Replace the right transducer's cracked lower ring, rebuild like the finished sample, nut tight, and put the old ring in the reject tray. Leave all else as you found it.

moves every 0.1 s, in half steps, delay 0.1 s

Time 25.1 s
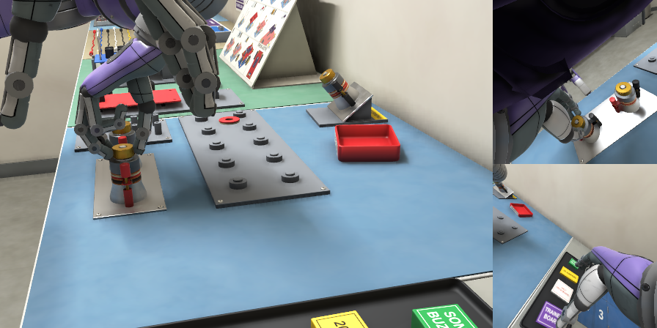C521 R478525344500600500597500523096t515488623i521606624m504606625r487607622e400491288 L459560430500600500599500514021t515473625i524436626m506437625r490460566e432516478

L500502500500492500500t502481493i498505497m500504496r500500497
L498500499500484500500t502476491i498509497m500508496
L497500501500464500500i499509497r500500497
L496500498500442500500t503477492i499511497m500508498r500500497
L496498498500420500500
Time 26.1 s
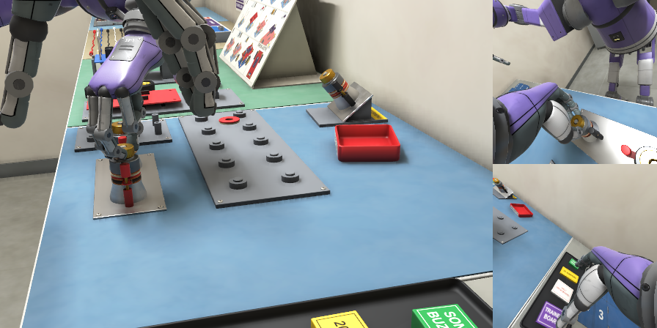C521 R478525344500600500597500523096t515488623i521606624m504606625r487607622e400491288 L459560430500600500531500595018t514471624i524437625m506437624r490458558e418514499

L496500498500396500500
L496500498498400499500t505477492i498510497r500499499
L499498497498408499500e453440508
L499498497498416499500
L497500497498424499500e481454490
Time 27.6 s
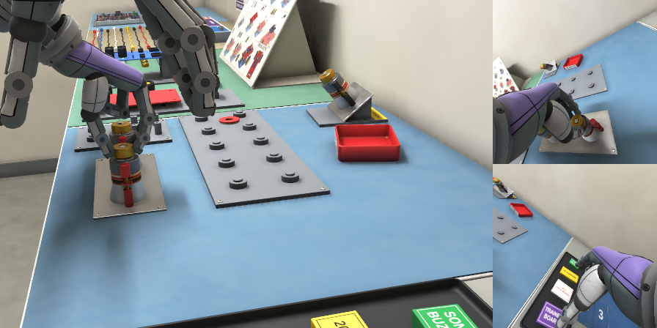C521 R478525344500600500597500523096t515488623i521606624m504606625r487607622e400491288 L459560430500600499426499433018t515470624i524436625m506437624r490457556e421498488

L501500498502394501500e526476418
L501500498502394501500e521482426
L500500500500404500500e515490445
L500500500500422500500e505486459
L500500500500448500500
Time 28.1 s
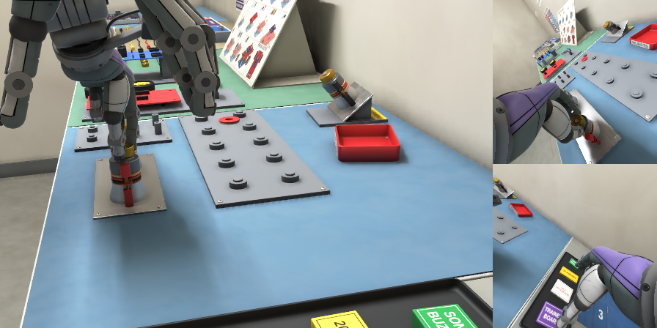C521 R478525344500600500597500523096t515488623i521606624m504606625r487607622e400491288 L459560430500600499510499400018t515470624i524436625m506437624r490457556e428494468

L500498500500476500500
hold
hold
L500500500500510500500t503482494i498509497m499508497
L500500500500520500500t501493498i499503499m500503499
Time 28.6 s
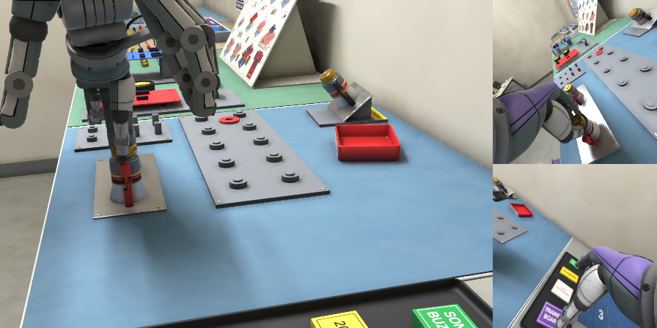C521 R478525344500600500597500523096t515488623i521606624m504606625r487607622e400491288 L459560430500600500526500403018t515470624i524436625m506437624r490457556e428493465

L500500500500538500500t500501500i500499500m500499500
L500500500500558500500t499501500
L500500500500580500500t499501500i500499500m500498500e480482533
L500500500500594500500t499502500i500498500m500498500
L500500500500602500500m500498500
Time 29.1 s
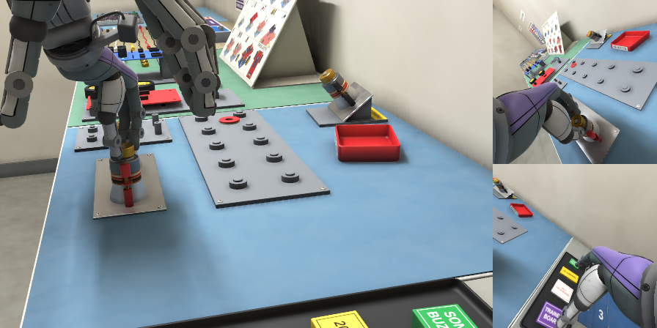C521 R478525344500600500597500523096t515488623i521606624m504606625r487607622e400491288 L459560430499600500473500404023t516472624i524433625m506434624r490457556e426491470

L500500500498604499500e471516579
L500500500498606499500i500501500e469540598
L500500500500604500500i500501500e467560603
L499500502500604500500
L499500502500602500500
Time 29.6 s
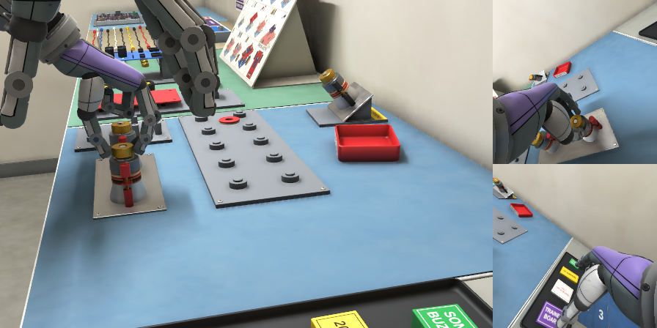C521 R478525344500600500597500523096t515488623i521606624m504606625r487607622e400491288 L459560430499600500405500468026t515474624i524433625m506432624r490457556e418498492

L500500500500602500500t500502500i500499500r500501501
L500500500500602500500r500502504e447542562
L501500503497598501500
L502500501497592501500
L502500501497592501500m500500501r500500502
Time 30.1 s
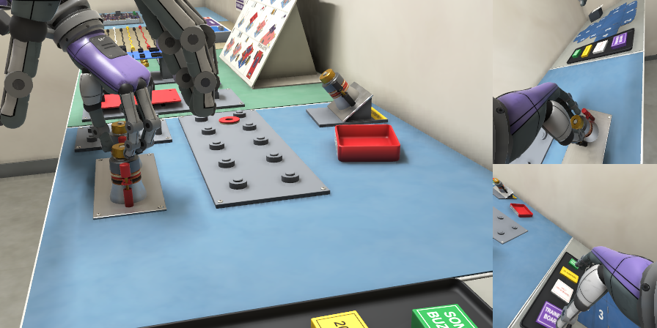C521 R478525344500600500597500523096t515488623i521606624m504606625r487607622e400491288 L459560430500600501418500557028t515475624i524432625m506432624r490459560e404510510

L502502501500590500500e517550501
L502502501500594500500i500499500m500499500r500501503
L500502500500600500500i499499500m500499500r500501504
L501500498500602500500
L501500498500608500500r500500502
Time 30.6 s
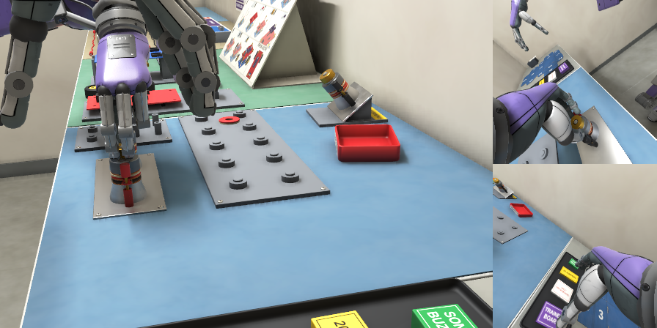C521 R478525344500600500597500523096t515488623i521606624m504606625r487607622e400491288 L459560430500600500491500600029t515475624i524431625m506432625r490460564e409522509

L501500498500608500500r500500501e568510433
L500502500500604500500r500500501e560496430
L498500499503606499500e556488424
L500500500503606499500
L500500500503594499500e539474430
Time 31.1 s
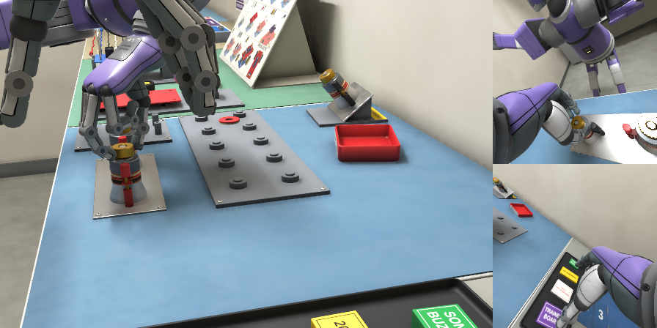C521 R478525344500600500597500523096t515488623i521606624m504606625r487607622e400491288 L459560430500600499578501563029t515476624i523431625m506431625r490460566e426525492

L500500500503576499500e523460447
L500498500503554499500e512458462
L500500500503526499500
hold
hold
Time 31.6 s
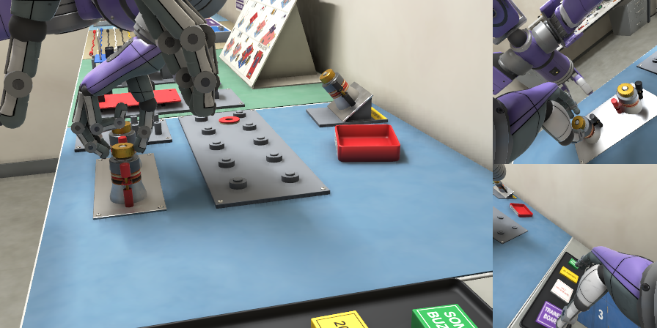C521 R478525344500600500597500523096t515488623i521606624m504606625r487607622e400490288 L459560430500600500599500517029t515476624i523431625m506431625r490460566e432518479

hold
Lt500496500i500504500m500504500
Re499500502 L500500500500498500500t500490500i500509500m500510500e497490501
Lt500491500m500507500e497488501
L500500500500496500500t501495499i500499500m500499500r500500499e497486503
L500502500500492500500t502486495i499502498m500501497r500500497
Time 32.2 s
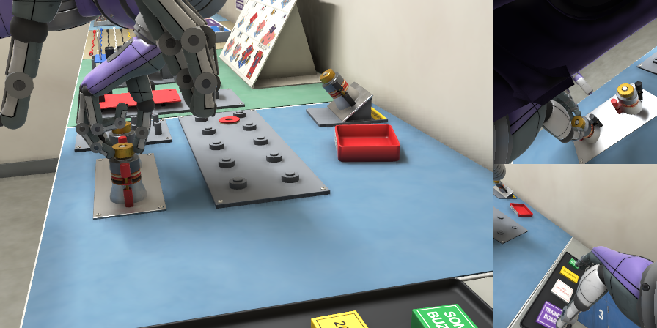C521 R478525344500600500597500523096t515488623i521606624m504606625r487607622e400491288 L459559430500600500598500518021t515473625i524437626m506437626r490460566e432516479

L500502500500484500500t503477491i498507496m500507495
L498500499500464500500i499509497r500500497
L497498501500442500500t503477492i499511497m499510497r500500497e479500543
L497498501500420500500
L497500501500404500500r500500497
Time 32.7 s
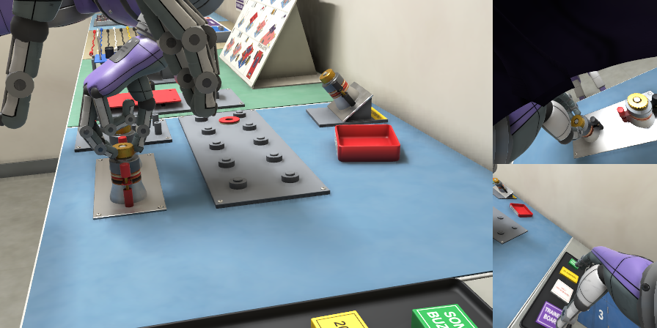C521 R478525344500600500597500523096t515488623i521606624m504606625r487607622e400491288 L459560430500600501587500550019t514471624i524436624m506437624r490460561e429515484

L497500501498398499500t504476492
L497498501498396499500r500499497e435490575
L498498499497392501500
L498500499497396501500e431468555
L498500499498396499500t505476492r500499499
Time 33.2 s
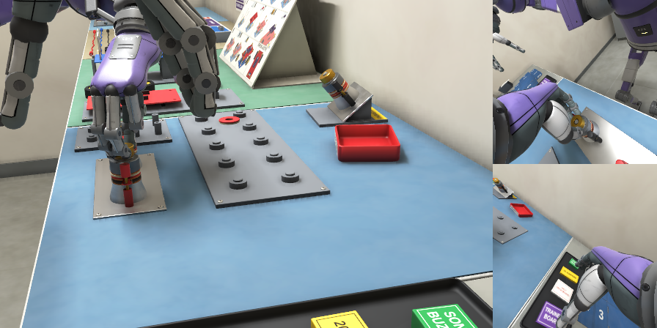C521 R478525344500600500597500523096t515488623i521606624m504606625r487607622e400491288 L459560430500600501510499600019t514471624i524436625m505437624r490459557e414514503

L496500498500398500500
L496498498498408499500e453440508
L496500498498418499500i498511497r500499499
L496500498498420499500e486468492
L497500497500420500500e509502495
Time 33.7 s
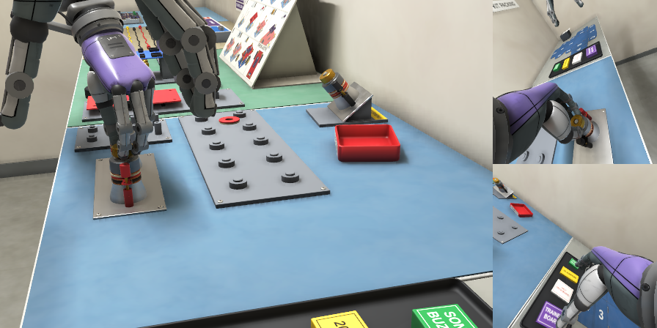C521 R478525344500600500597500523096t515488623i521606624m504606625r487607622e400491288 L459560430500600501432499573019t514470624i524436625m505437624r490457556e401500508

L497500497500416500500e528518490
L499500497500410500500e546524478
L499500497500402500500e560508456
L499500497501396498500e570494434
L500500496501392498500e573490420
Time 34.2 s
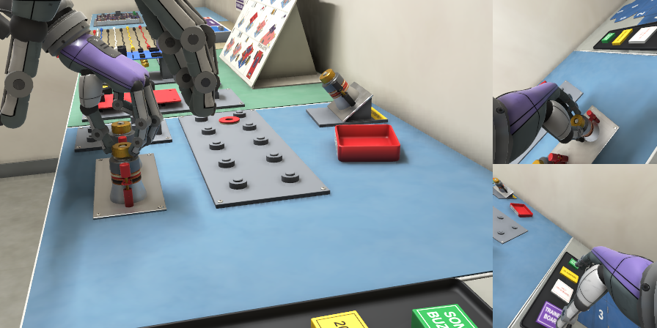C521 R478524345500600500597500523096t515488623i521606624m504606625r487607622e400491288 L459560430499600500400499498018t514470624i524435625m505437625r490457556e409502503

L500500496500394500500t505478492i498513495
L501500498500396500500e551472406
L501500498501394498500
L499500497503394499500e533474412
L501500498502396501500e523476421
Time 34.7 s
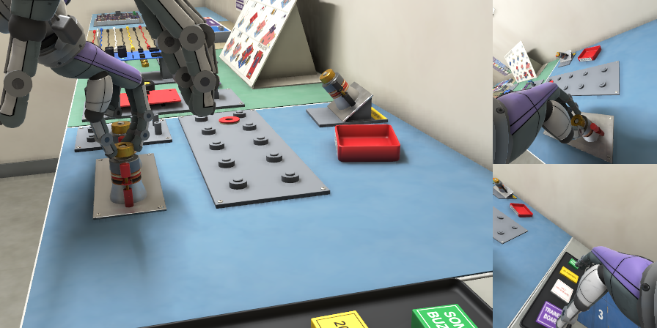C521 R478525344500600500597500523096t515488623i521606624m504606625r487607622e400491288 L459560430500600499446500416018t516470624i524436625m505437624r490457556e424497482

L501500498500396500500e518484434
L501498498500410500500e508482447
L500498500500428500500t502478492
L500500500500458500500
L500500500502484501500
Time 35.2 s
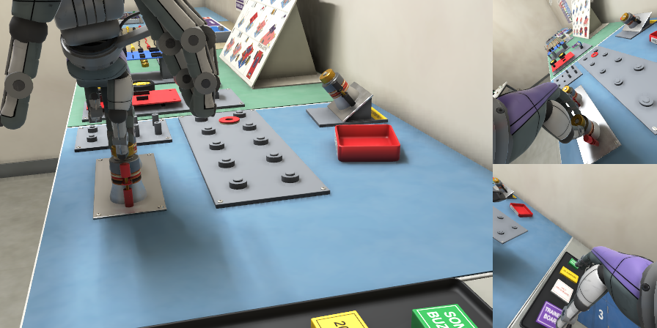C521 R478525344500600500597500523096t515488623i521606624m504606625r487607622e400491288 L459559430500600500523500403018t516470624i524435625m505437624r490457556e428493466

hold
hold
L500500500498508499500t501485496i498508498m500506498
L500500500498520499500t500497499i500502499m500502499
L500500500500538500500t500501500i500499500m500499500
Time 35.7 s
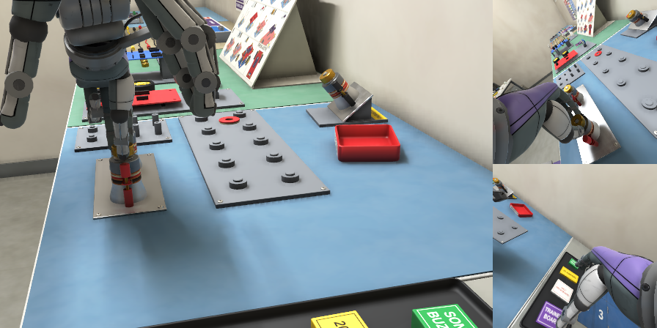C521 R478525344500600500597500523096t515488623i521606624m504606625r487607622e400491288 L459559430500600500522500403019t516470624i524435625m505437624r490457556e428493465

L500500500500558500500t500501500i500499500m500498500
L500500500500580500500t499501500i500498500m500498500e481486533
L502500501500594500500t499502500i500498500m500498500
L500498500500600500500t499502500i500498500m500498500
L500500500500604500500i500499500
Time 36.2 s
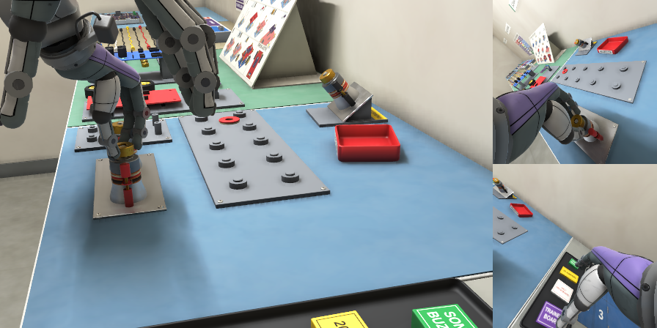C521 R478525344500600500597500523096t515488623i521606624m504606625r487607622e400491288 L459559430500600500456500410025t516473624i524432625m505434625r490457556e425491473

L500500500498604499500t500501500i500501500e469538593
L498500499498604499500t500501500m500499500r500500501e467562603
L499500502500600500500r500501502
L499500502500602500500
L500500500500604500500i500499500r500501503
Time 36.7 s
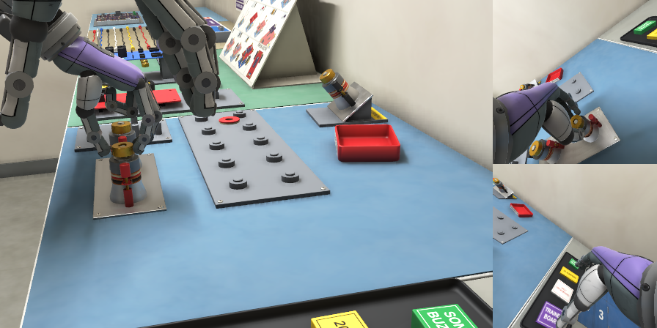C521 R478525344500600500597500523096t515488623i521606624m504606625r487607622e400491288 L459559430500600500401500485027t516475624i524433625m505432625r490458557e415501496

L499502502500602500500m501499500r500501505e447546562
L501502503499598502500
L502500501497594501500r500501504
L502500501497592501500t499501500i500499500r500501503
L502500501500590500500r500501503e509524499
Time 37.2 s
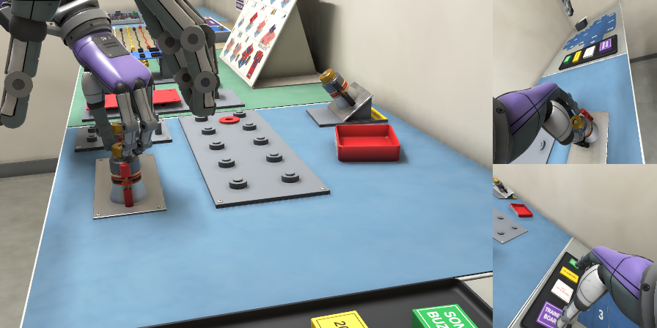C521 R478525344500600500597500523096t515488623i521606624m504606625r487607622e400491288 L459559430500600500428500570028t516475624i524432625m506431625r490459563e404513511

L502500501500592500500
L501500498500598500500e544528473
L501502498500602500500
L501500498500604500500
L500500500500604500500e563514440
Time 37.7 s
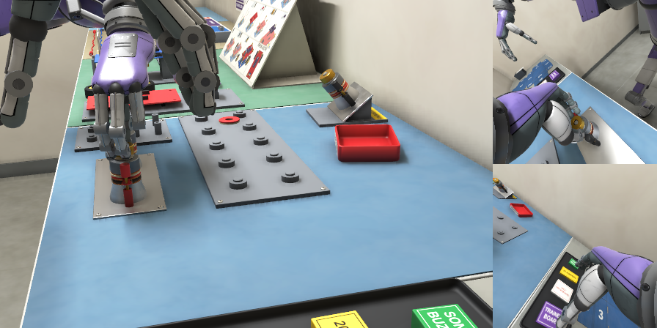C521 R478525344500600500597500523096t515488623i521606624m504606625r487607622e400491288 L459559430500600500510500600029t515476624i524431625m506431625r490460566e412521507

L500500500500604500500
L500500500503604499500e562502422
L500502500503606499500
L500502500503596499500e542482427
L500500500503574499500e525468446
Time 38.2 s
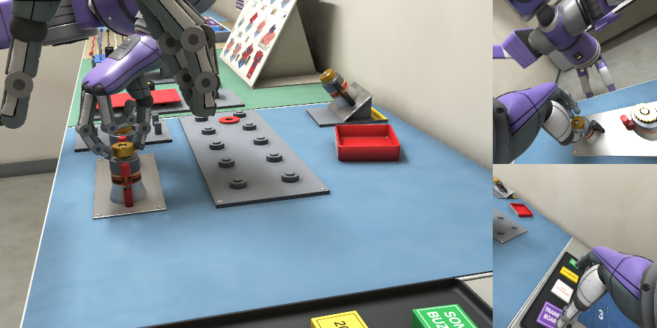C521 R478525344500600500597500523096t515488623i521606624m504606625r487607622e400491288 L459559430500600499587501549029t515476624i524431625m506431625r490460566e428524488

L500498500503548499500e513466464
L500500500502522501500
hold
hold
hold
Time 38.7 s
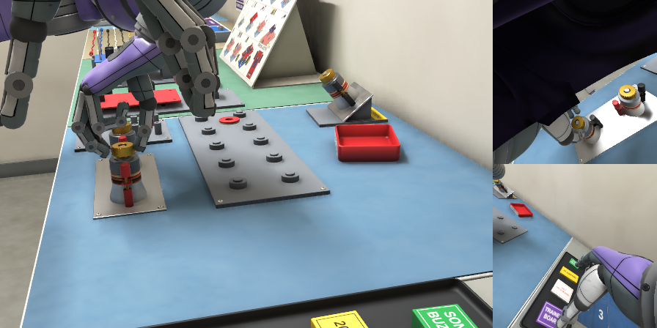C521 R478525344500600500597500523096t515488623i521606624m504606625r487607622e400490288 L459559430499600500598501522029t515476624i524431625m506431625r490460566e432518480

Lt500495500i500504500m500504500
L500500500501498498500t500489500i500510500m500510500e497488503
Lt500494500i500511500m500510500e497484501
L500500500500498500500t501496499i499498500m500499500
L500502500500492500500t502486495i498501498m500501497r500499498e498494504
L500502500500482500500t503476491i498505496m500505495r500500497e492492514
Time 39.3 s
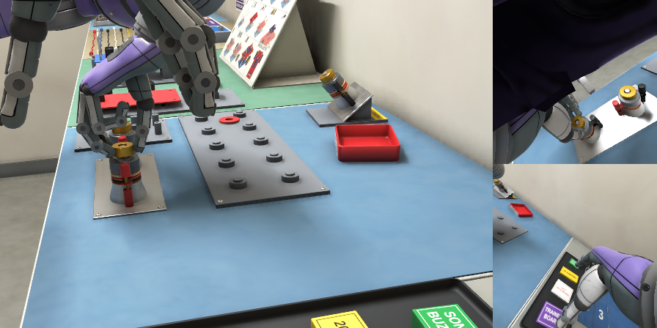C521 R478525344500600500597500523096t515488623i521606624m504606625r487607622e400491288 L459559430500600500597500523021t515474625i525437626m506437626r490460566e431516480

L497500501500464500500t503477492i499508497m500507496r500500497
L497498501500444500500t503476492i499511497m499510497r500500497
L497498501498420499500r500500497
L498498499498404499500r500500497
L498498499499398502500r500499497
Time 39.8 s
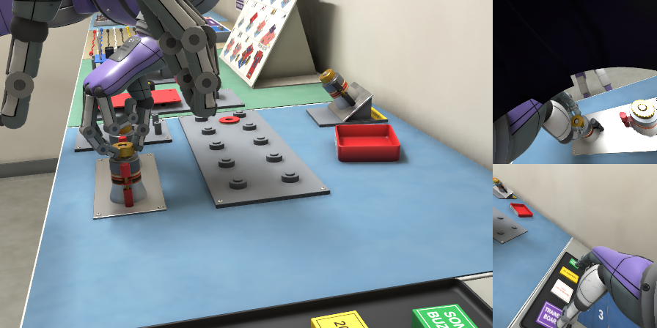C521 R478525344500600500597500523096t515488623i521606624m504606625r487607622e400491288 L459560430501600501579499561019t514471624i524436624m506437624r490460561e426516489

L498498499499396502500r500499497e434484572
L496498498498396499500
L496498498498396499500
L498498499498398499500t505476492r500499499e435458540
L498498499498400499500
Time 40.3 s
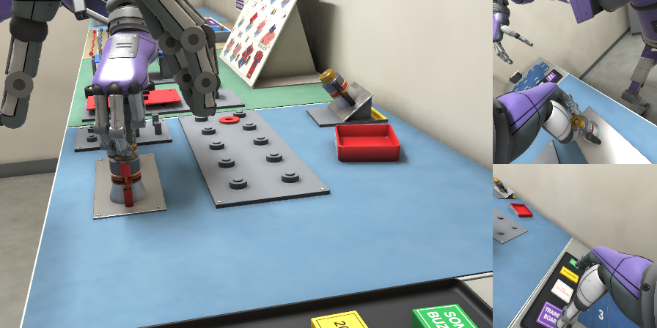C521 R478525344500600500597500523096t515488623i521606624m504606625r487607622e400490288 L459559430500600501497499600019t513471624i524437624m505437624r490459557e410513506

L496498498498408499500
L496498498498416499500
L497500497500418500500e491468492
L497500497500416500500e512500492
L499500497498412499500e531520489
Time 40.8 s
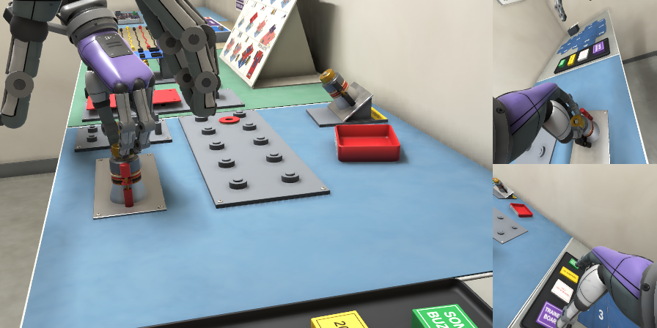C521 R478525344500600500597500523096t515488623i521606624m504606625r487607622e400491288 L459559430500600501424499565018t514470624i524436625m505436625r490458556e401500508

L499500497498408499500e549518471
L499498497500402500500e563504449
L500500496500396500500
L500500496501394498500
L501498498503396499500e558468405
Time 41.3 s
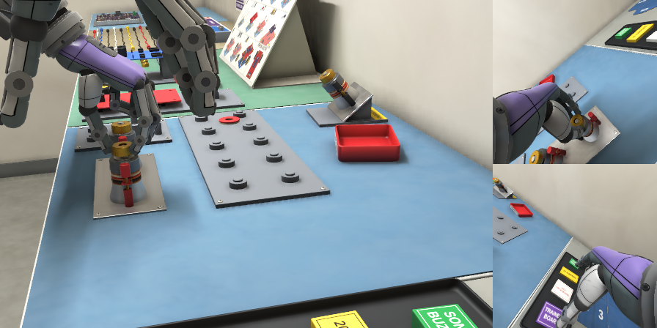C521 R478525345500600500597500523096t515488623i521606624m504606625r487607622e400491288 L459559430499600499402499483018t514470624i524436625m505436625r490458556e413501499

L501498498502396501500e547466405
L501498498502396501500e537472414
L501500498501394498500
L501500498503396499500e529498432
L500500500502396501500e517486435
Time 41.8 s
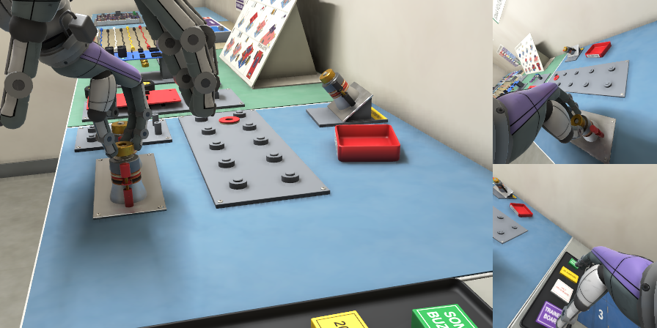C521 R478525344500600500597500523096t515488623i521606624m504606625r487607622e400491288 L459559430500600499457499410018t515470624i525436625m505436625r490458556e425495476

L500498500500414500500
L500498500500436500500t503478492i497512496m500510495r500499499e504492469
L500500500500464500500
hold
hold
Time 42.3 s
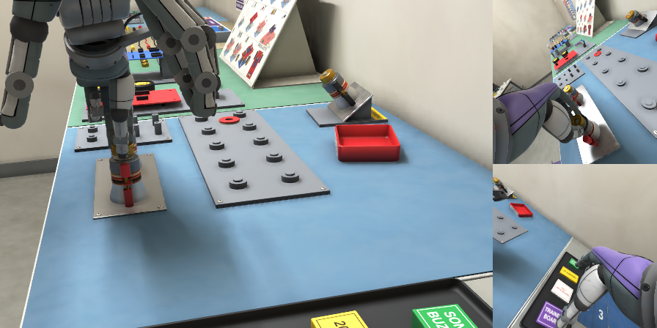C521 R478525344500600500597500523096t515488623i521606624m504606625r487607622e400491288 L459559430500600500525500403018t515470624i524435625m505437624r490457556e428493465

L500498500500508500500t502482494i498510497m500508497
L500498500500518500500t500493498i499504499m500503499
L500500500500538500500t500501500i500499500m500499500
L500500500500560500500t499501500
L500500500500584500500t499501500i500499500m500498500e481486535
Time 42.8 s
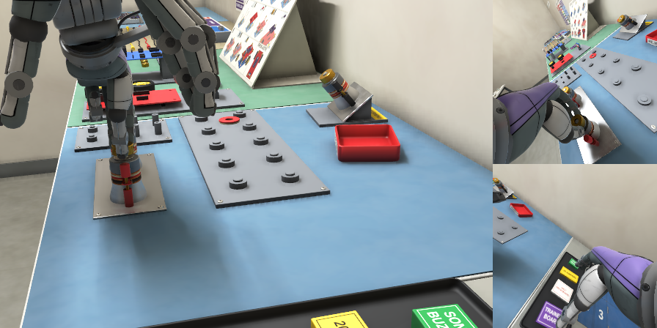C521 R478525344500600500597500523096t515488623i521606624m504606625r487607622e400491288 L459559430500600500511500401020t516471624i523434625m505436624r490457555e427493467

L500500500500602500500t499502500i500498500m500498500
L500498500500608500500t499502500i500498500m500498500e466494568
L500500500500610500500i500498500m500498500e469522589
L498500499500612500500t500501500i500501500m500499500e470554607
L499500502498612499500
